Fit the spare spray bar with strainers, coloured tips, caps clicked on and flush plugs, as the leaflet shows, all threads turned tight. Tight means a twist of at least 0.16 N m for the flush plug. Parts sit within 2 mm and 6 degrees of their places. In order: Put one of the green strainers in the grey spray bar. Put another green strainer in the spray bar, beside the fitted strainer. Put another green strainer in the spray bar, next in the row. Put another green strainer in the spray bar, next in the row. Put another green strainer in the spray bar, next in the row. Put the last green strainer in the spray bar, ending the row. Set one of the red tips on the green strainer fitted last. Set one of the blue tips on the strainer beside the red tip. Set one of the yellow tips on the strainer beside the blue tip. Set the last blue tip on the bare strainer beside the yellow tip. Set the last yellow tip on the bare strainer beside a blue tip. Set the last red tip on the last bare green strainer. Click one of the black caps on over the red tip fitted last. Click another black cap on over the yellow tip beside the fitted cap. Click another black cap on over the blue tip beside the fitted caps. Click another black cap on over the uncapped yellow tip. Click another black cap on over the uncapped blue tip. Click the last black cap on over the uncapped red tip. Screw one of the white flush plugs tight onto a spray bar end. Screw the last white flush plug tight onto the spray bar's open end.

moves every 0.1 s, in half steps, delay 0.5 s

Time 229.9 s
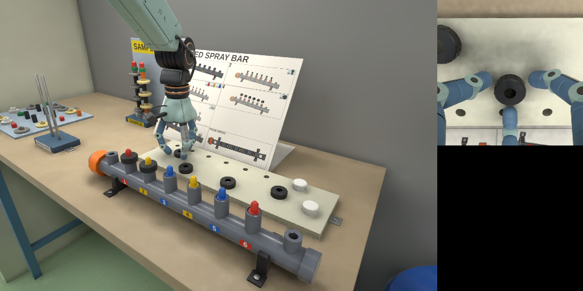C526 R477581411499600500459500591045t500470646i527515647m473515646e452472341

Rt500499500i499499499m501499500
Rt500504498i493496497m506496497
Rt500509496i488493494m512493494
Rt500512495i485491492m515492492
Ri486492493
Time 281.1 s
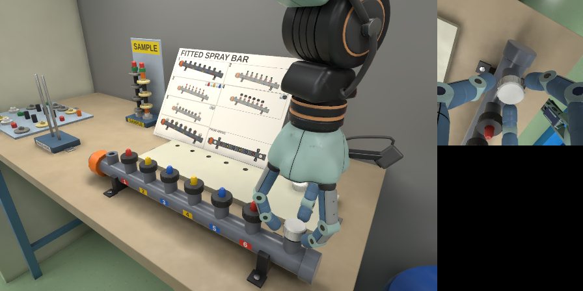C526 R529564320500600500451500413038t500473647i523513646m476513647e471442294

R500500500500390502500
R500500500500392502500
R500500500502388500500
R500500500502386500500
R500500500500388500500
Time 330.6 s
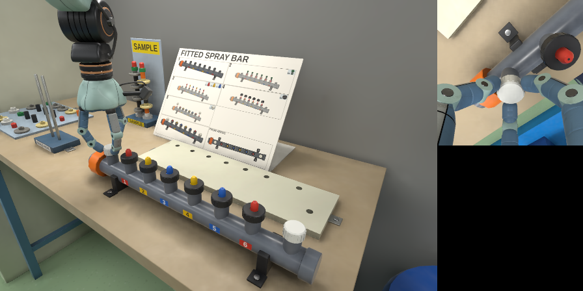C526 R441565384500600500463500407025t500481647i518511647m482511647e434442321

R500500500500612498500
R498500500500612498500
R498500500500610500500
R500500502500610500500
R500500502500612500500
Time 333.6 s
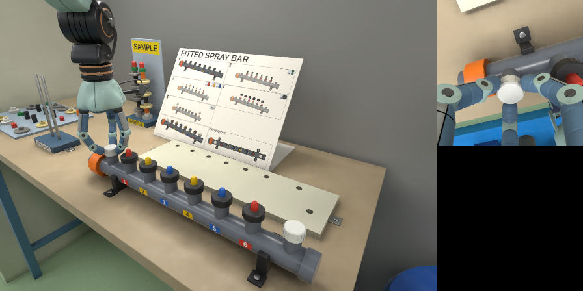C526 R441565384500600500511500401027t500479647i519511647m481511647e434442321

hold
R500500500500458500500
R500500500500418502500
R500500500500402502500
R500500500500402500500
R500500500500400500500
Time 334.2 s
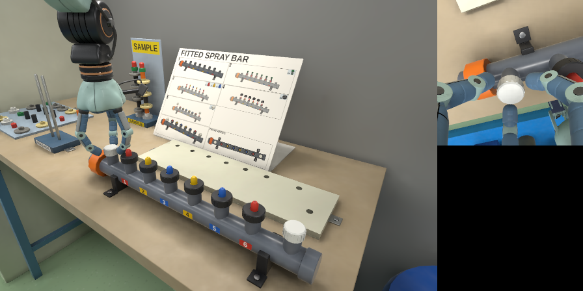C526 R441565384500600500512500401039t500473647i524514646m476514647e434442321

R500500500500398500500
R500500500500402502500
R500500500500404502500
R500500500500404500500
R500500500500400500500
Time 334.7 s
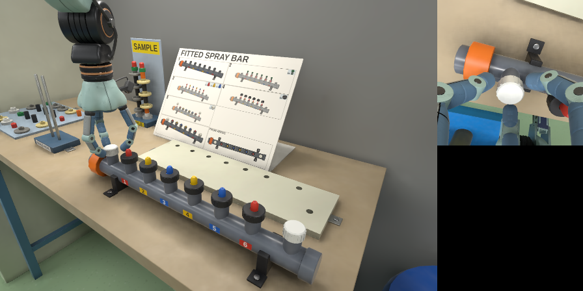C526 R441565384500600500578500437039t500473647i524514646m476514647e434443322

R500500500500402502500
R502500500500400502500
R500500500500402500500
R500500500500400500500
R500500500500400502500
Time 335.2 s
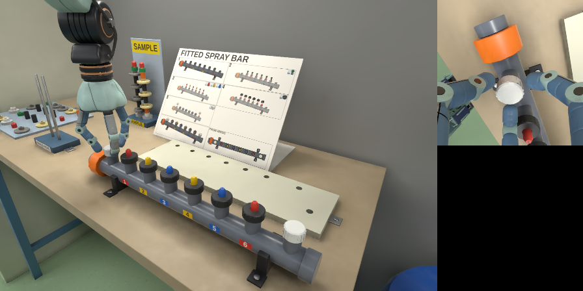C526 R441565384500600500597500525039t500473647i524514646m476514647e434443321

R500500500500402502500t500506500i496497500m504497500
R500500500500402500500
R500500500500408500500t500506500m504497500
R500500500500440500500t500506500i496498500m505498500
Rt500501499i496498500m505498500
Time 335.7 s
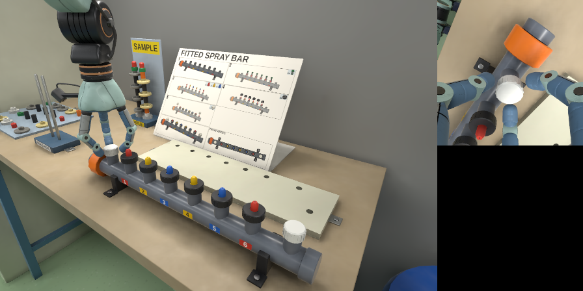C526 R441565384500600500537500593039t500473647i524514646m476514647e435443321

R500500502500498500500t500500499i496498500m501500500
Rt500508497i494497497m507496497
R500500500500506500500t500518493i484491491m517490490
R500500500500542500500t500524488i476486484m526486483
R500500502500580500500t500525487i474485482m528484481
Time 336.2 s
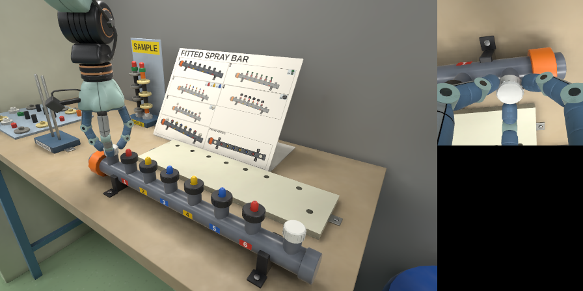C526 R441565384500600500467500594027t500479648i519511647m481511647e434442321

R500498502500596498500t500521489i476487485m523485485
R498498502500602498500t500523488i473486483m525483483
R498498502500602500500t500525487i472486482m526482482
R500498502500602500500
R500498502500602498500
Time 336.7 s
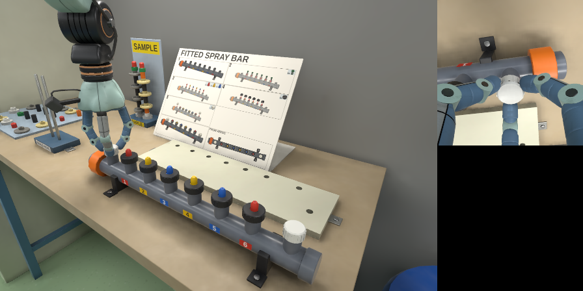C526 R442565384500600500488500599023t500481647i518509646m484511646e435443322

R500498502500602498500t500524487
R500498502502600498500
R500498502502600498500
R500498502500602500500
R500498502500598500500m525481481
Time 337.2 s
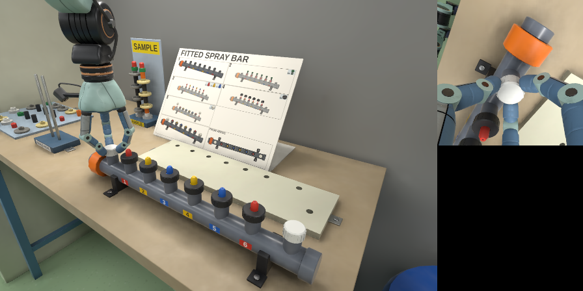C526 R441565384500600499574501568023t500481647i518509646m484510646e434443322

R500498504500580498500i470488481m523479481
R500498504500562498500
R502498504500546500500i468492481m520476482
R502498504502534500500
R502498504502524498500i467495481m518473482
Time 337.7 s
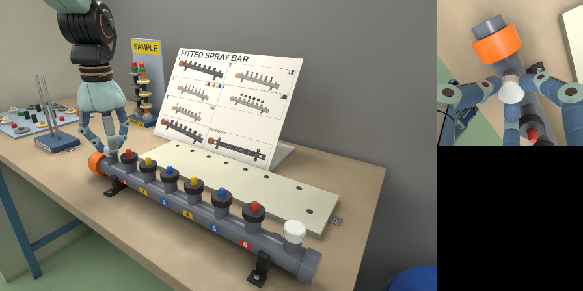C526 R441565383500600500598500481023t500481646i519507646m486512646e435443322

R502498504500518498500
R502498504500514500500t501524487i465497481m516470482
R504498504500512500500
Rt501524487i466500482m516467480
R500498500500506500500
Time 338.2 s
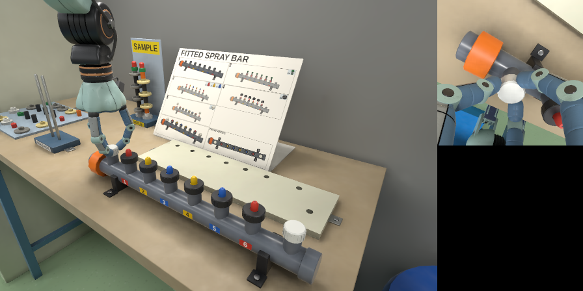C526 R441566383500600500579500439023t500481646i521504646m489515645e434443321

Rt501524487i468502483m517466479
Rt501524487i468503483m516465479
Rt501524486i467504483
Rt501524487
Rt501519491i474501488m515472485
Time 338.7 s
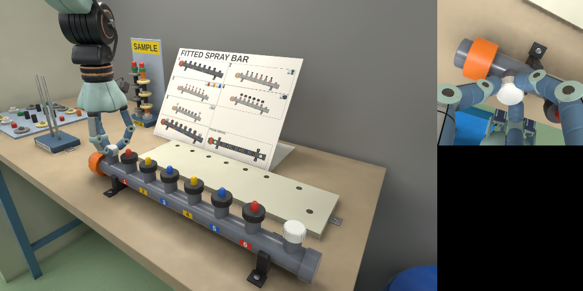C526 R441566384500600500574500433022t500481646i518503645m487516646e435443322

Rt500506497i492499497m506492496
Rt500499500i501500500m499500500
Rt500497500i502502500m497501500
Rt500495500i503503500m495501500
Rt500490499i508509500m489502500
Rt500491500i508511501m490499501
Rt500495500i504508501
R500496500i500504501m497497500
R500480500
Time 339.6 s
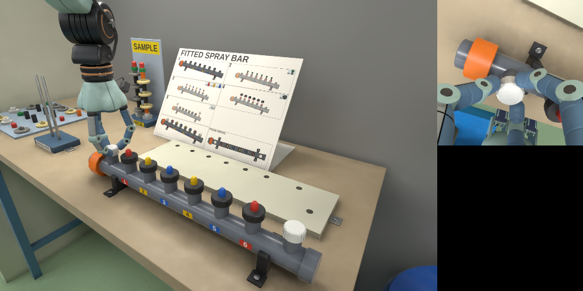C526 R441565384500600500573500432028t500479647i521504645m485518646e435443322

R500460500
R498438496
R495422492t500496500i503502500m496502500
R486416481
R477420468t500494500i505503500m495503500
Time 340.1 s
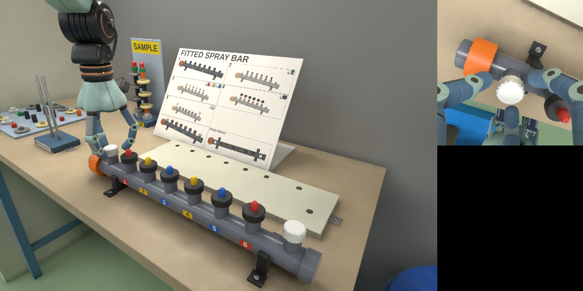C526 R441565384500600500573500431044t500470646i527515646m475516647e434442321

R470430459t500494500i505503500m494503500
R470440459t500495500i505503500m495503500
R475456466t500494500i506504500m493503500
R482470476
R491486487t500497500m497502500
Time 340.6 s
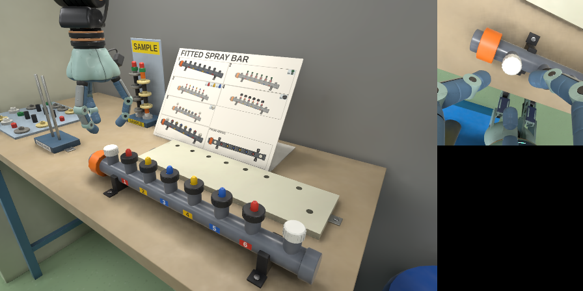C526 R439546381500600501573500431050t500466646i529516647m472517646e432433307

hold
hold
hold
hold
R500498500
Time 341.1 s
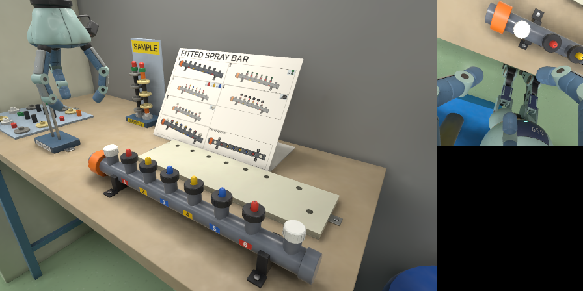C526 R433533372500600500573500431068t500458646i536521647m463521646e429428296

hold
R500500500
hold
hold
hold
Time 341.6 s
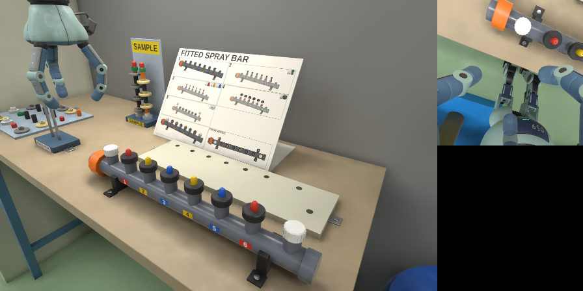C526 R433533372500600500573500431069t500458646i537521647m463521646e429428296

hold
hold
hold
hold
hold
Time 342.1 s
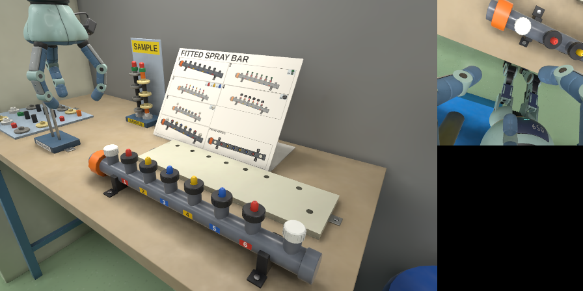C526 R433533372500600500573500431069t500458646i537521647m463521646e429428296

hold
hold
hold
hold
hold
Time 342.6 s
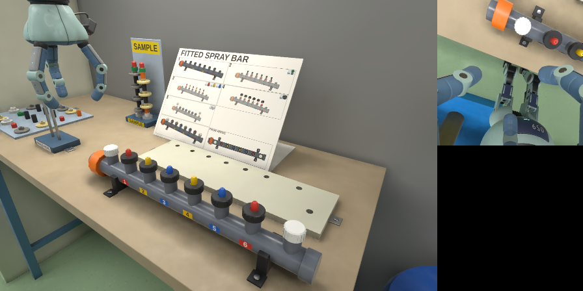C526 R433533372500600500573500431069t500458646i537521647m463521646e429428296

done
